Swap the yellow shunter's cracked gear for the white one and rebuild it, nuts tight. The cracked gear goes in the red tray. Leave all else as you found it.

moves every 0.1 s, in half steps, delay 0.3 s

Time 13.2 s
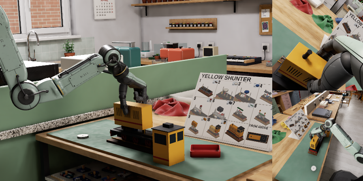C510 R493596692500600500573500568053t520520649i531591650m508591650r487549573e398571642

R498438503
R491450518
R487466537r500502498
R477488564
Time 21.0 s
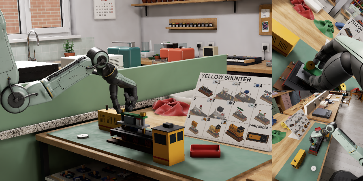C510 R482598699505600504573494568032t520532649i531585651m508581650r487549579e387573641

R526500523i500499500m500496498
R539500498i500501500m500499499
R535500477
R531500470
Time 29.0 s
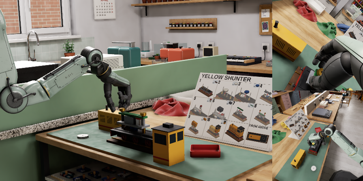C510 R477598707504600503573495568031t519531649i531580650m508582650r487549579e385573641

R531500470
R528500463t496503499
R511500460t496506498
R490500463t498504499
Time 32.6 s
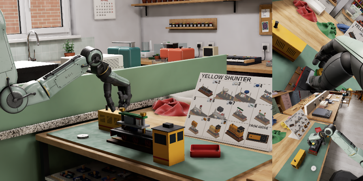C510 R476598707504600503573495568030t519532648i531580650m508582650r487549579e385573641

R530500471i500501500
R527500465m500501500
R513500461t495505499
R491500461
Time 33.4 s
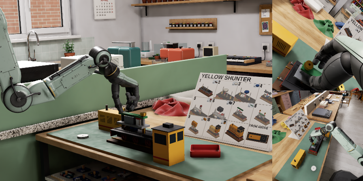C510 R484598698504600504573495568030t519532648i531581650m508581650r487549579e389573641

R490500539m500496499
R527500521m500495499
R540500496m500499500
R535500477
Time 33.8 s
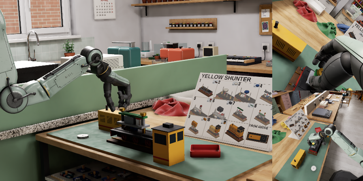C510 R476598707504600503573495568031t520532648i531581650m508583650r487549579e385573641

R531500470
R528500466t495502500
R510500461t496505499
R488500462
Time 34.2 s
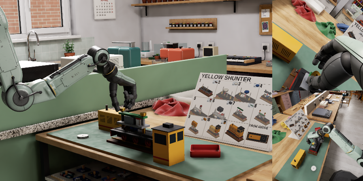C510 R484598705503600503573495568033t524528649i531580650m508580650r487549579e390572644

R469500493t500501500
R459498529t501500500
R453502546
R460502546
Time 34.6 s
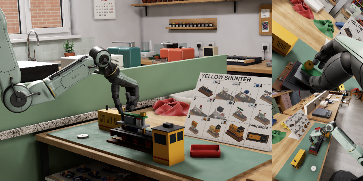C510 R484598698504600504573495568030t518532648i531580650m508581650r487549579e389573641

R492502535
R528500520m500496499
R540500499m500499500
R533500481
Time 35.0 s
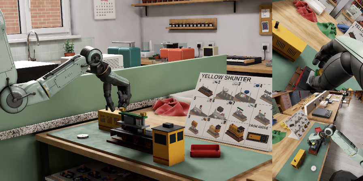C510 R476598707504600503573495568030t519532648i531580650m508582650r487549579e385573641

R518500483
Rt497503500
Rt498505500
hold
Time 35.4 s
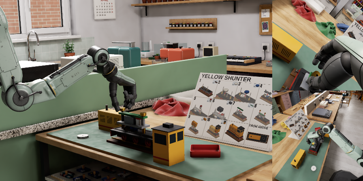C510 R483598705503600503573495568033t521528649i531580650m508580650r487549579e390572644

Rt499506499
R497500498t500504499i500498500m500497500
R489500491500498500500i500494500m500493500
R486502489500496500500i500491501m500490500
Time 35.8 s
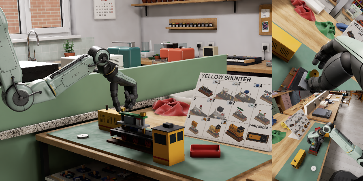C510 R483598705503600503573495568034t519528650i531580650m508581650r487549579e390572643

Ri500493500m500495500
R497500498500498500500i500495500
R498500499500498500500t500502500m500497499
R499500497500484500500t500506499i499497499m500495498r500500499
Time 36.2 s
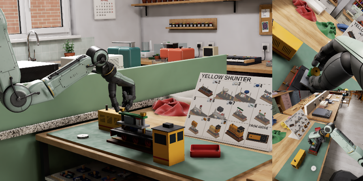C510 R482598703504600503572495569024t520531649i531574650m508574651r487549579e389573642

R499500497500458500500t501510498i499495498m500493497r500500496
R501500498500440500500t501511497i498494497m500492496
R501502498499430502500i499494498r500500496
R501500498499422502500t501509498i499493499m499492498r500500497
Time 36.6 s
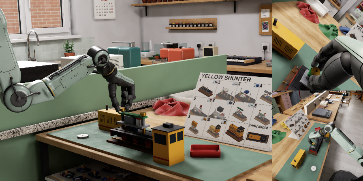C510 R481598703504600504565495576019t520535648i531572650m508574651r487549579e389573642

R501498498501426503500t500509498m499492498r500500497
R501492498502456501500i499494498r500501497
R501486498500486500500r500501497
R500480500
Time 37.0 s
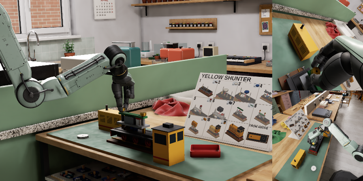C510 R482598703501600505516495599016t520537648i531570650m508572650r487549574e401570644

R502476504499504502500t500508498i499496499m500494498r500501497
R515472514500512500500t500507498i499497499m500496498r500501497
R530468528500520500500
R547480546500526500500r500501498
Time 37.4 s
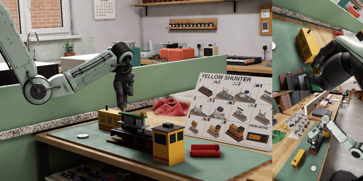C510 R482595703500600505505495600015t520536648i531569649m508571650r487550571e408567645

R560500558500530500500
R563522562500532500500
R559542557501534498500t500509498m500495498
R549560549502534497500t500511498i499496499m500494498
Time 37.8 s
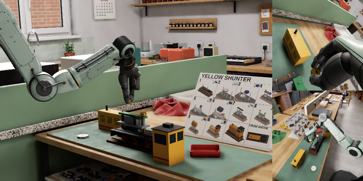C510 R490590711501600505521495598016t520535648i531570650m508571650r487551568e412565648

R542570542502534497500i499495499
R532580532502534497500t500511497
R525586525500534496500m500493497
R516590517500534496500
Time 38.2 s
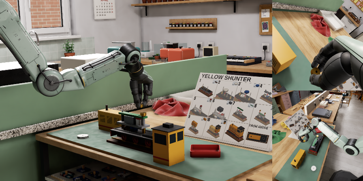C510 R502600723501600504545496589016t520536648i530570650m508572650r487551567e416562654

R510586511502532497500
R502574504501524498500
R500556500499516497500
R498538499
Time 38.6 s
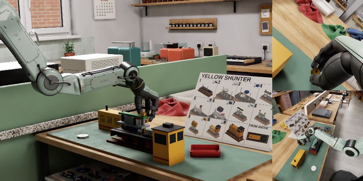C510 R507619728502600504566496575016t519536648i531570650m508572650r487551567e415562658

R497524501
Rt501509498i499496499m499494498
R500504500t501506499i500497499m499495498
Rt501507499
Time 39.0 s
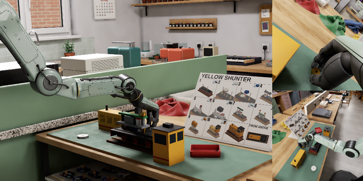C510 R508630728503600503573495568016t519536648i531569650m508572650r487551567e413562659

hold
Rt500506498i499498499m500497498
R498506499t500502500i500499500m500499500
Rt500499500i500501500m500501500
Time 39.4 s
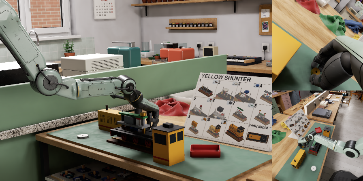C510 R508630728504600503573495568016t519535648i531569650m508571650r487551567e414562659

hold
Rt500498500i500501500m500501500
R498504499i500501500
R498502499t500495500i499504500m500503500
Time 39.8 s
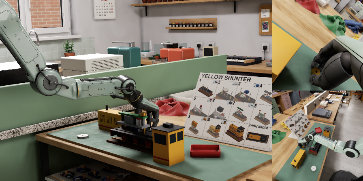C510 R508630728504600503573495568017t519535648i531571650m508573651r487551567e414562659

R498500499t500490500i500510499m500510499r500499504
R498496499t500488501i499512500m500512499r500499506
R500482500t500489501i500508500m500507500r500499506
R501464498t500497500m500501500r500499507
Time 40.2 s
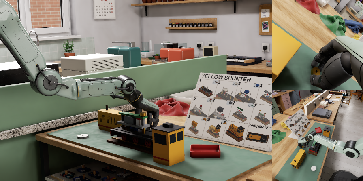C510 R508630728504600503573495568021t519534648i531573650m508575651r487551567e413562659

R500440496t500503500r500499506
R499420490t500505500r500499505
R498408477t500505500r500499503
R496406465t500504500
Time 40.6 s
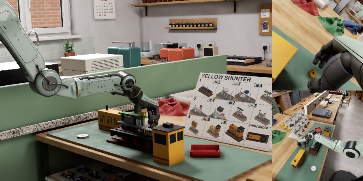C510 R507625728504600503573495568041t519523649i531583650m508584650r487550575e413562658

R495412447
R494424433
R492436422
R491450412
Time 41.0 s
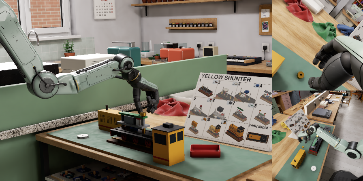C510 R507605722505600504573494568035t519529649i531583650m508583650r487548579e411564656

R491466405
R490478402
R491492405
R491504412
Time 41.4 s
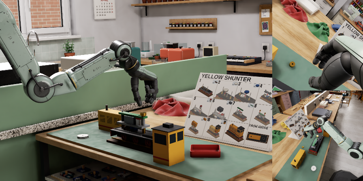C510 R505592704505600504573494568034t519530649i531583650m508583650r487548580e409566649

R493512432
R496512457499502502500
R498508480
hold
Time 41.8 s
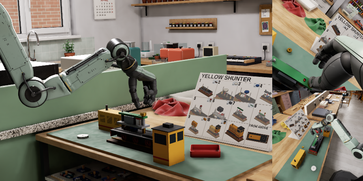C510 R503591684504600504573494568034t519530649i531583650m508583650r487548580e405569642

hold
hold
R500512500t500501500i500498500m501498500
R500526500t500502500
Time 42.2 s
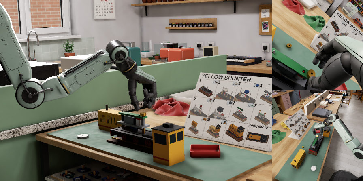C510 R502592680504600504573495568034t519530649i531583650m508583650r487548580e403569640

R500532500t500507499i500496499m500497499r500500498
R500528500t500499500i500499500m500499500r500500501
R500516500t500499500r500500501
Rr500500501
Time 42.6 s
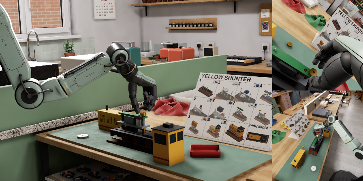C510 R502596680504600504573495568031t520531649i531581650m508581650r487548580e402570640

R499500502
hold
R500500500
Rt500501500
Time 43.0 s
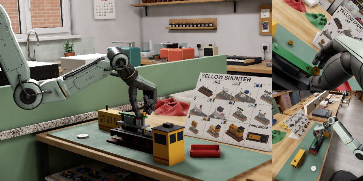C510 R503599680504600504573495568030t519531648i531581650m508581650r487548580e401570639

R512498496
R533498492
R530500481
R505500465
R478500475
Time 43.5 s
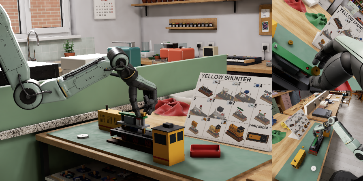C510 R503599680504600504573495568030t519532648i531581650m508581650r487548580e402570639

R460500511
R454498540
R452502551
R474502543i500495499
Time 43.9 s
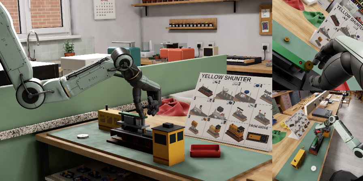C510 R505599675504600504573495568030t519532648i531581650m508581650r487548580e403569638

R510502530i500499499
R537498509i500500499
R539500486i500501500
R533500473
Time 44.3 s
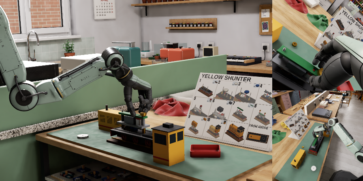C510 R498599684504600503573495568030t519532648i531581650m508582650r487548580e397571640

R530500467
R521498462t495504500
R502500459t495505499
R480502476t499502500
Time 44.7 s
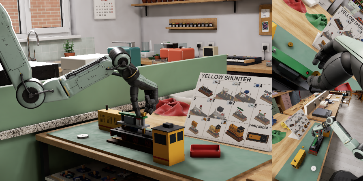C510 R504599683503600503573495568033t524528649i531581650m508581650r487548580e403569640

R462500512
R454498540t501499500
R450500551
R474500543i500496500
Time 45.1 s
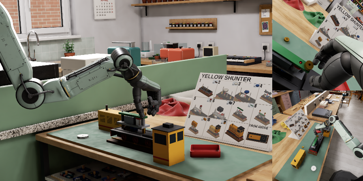C510 R505599675504600504573495568029t518532649i531581650m508581650r487548580e403569638

R511500528i500499500
R537498509
R539500486
R534500472
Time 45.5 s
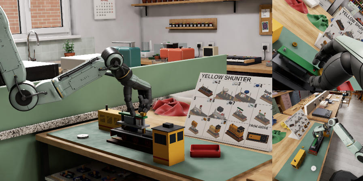C510 R497599684504600503573495568031t519531649i531581650m508582650r487548580e397571640

R530500467
R520498463t496505499
R500500458t497506499
R478502475t499502500
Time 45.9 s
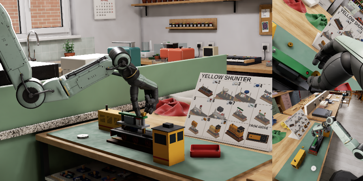C510 R505599683503600503573495568034t523528649i531580650m508581650r487548580e403569640

R461500514
R456498541t501499500
R451500549
R474500543i500496499
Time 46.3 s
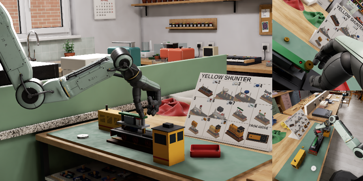C510 R505599675504600504573495568029t519533648i531581650m508581650r487548580e403569638

R510502530i500499500
R537498509
R539500486
R533500473
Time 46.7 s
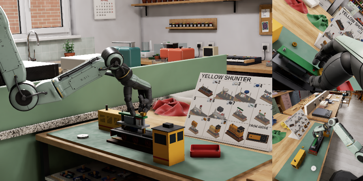C510 R497599684504600503573495568031t520532648i531580650m508582650r487548580e397571640

R530500467
R520498463t495504500
R500500458t495506499
R478502475t499502500
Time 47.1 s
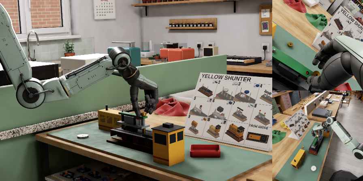C510 R505599683503600503573495568033t524528649i531580650m508581650r487548580e403569640

R462500512
R456498541t501499500
R450500551
R474500543i500496499
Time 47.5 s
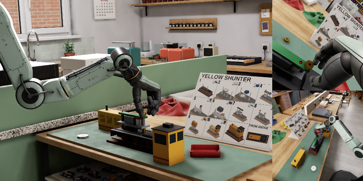C510 R505599675504600504573495568029t518532649i531580650m508581650r487548580e403569638

R510502530i500499500
R537498509
R539500486i500501500
R533500473
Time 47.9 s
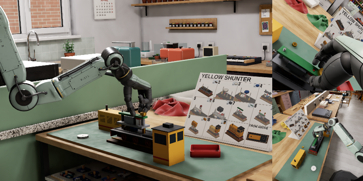C510 R497599684504600503573495568031t519531649i531580650m508582650r487548580e397571640

R530500467
R520498463t496504499
R500500458t496506499
R478502475t499502500
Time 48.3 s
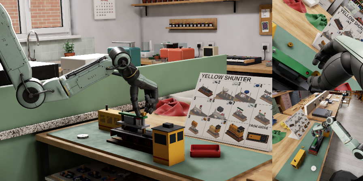C510 R504599683503600503573495568034t523528649i531580650m508581650r487548580e403569640

R464500513
R456498541t501499500
R450500551i500496500
R474500543i500496500
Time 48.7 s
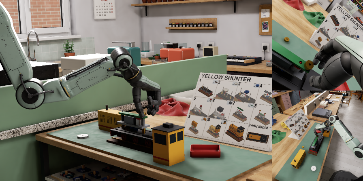C510 R505599675504600504573495568029t518532648i531581650m508581650r487548580e403569638

R511502528i500499500
R537498509
R539500486
R533500473
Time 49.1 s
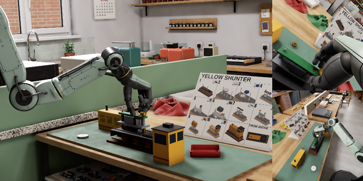C510 R497599684504600503573495568031t519531648i531581650m508582650r487548580e397571640

R530500467
R520498463t495504500
R500500458t496506500
R478502475t499502500
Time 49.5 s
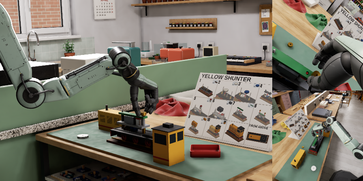C510 R505599683503600503573495568034t523528649i531580650m508581650r487548580e403569640

R464500513
R456498541t501499500
R450500551
R474500543i500496499
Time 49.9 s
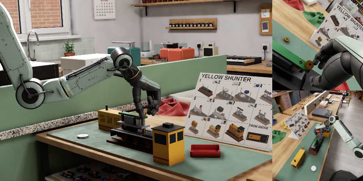C510 R505599675504600504573495568029t518532649i531581650m508581650r487548580e403569638

R511500528i500499500
R537498509
R539500486
R527500479
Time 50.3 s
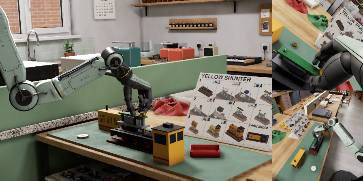C510 R497598684504600503573495568030t519532649i531581650m508582650r487548580e397571640

hold
Rt495504499
R504500500
Rt496505499
